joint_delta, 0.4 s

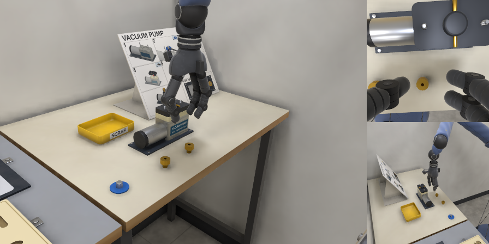R joints 128 27 -124 112 -64 25 -108, 709 -109 109, 1 0 -100, 16 -99 0, 46, tips 0 -35 176, 15 34 178, -15 34 178. Torso joints 567. Base. Camera 71 351 444, 74 -53 -42, -56 -83 5

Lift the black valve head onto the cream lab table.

R497493510436466529605515t500492500i500508500m500507500 B500500500
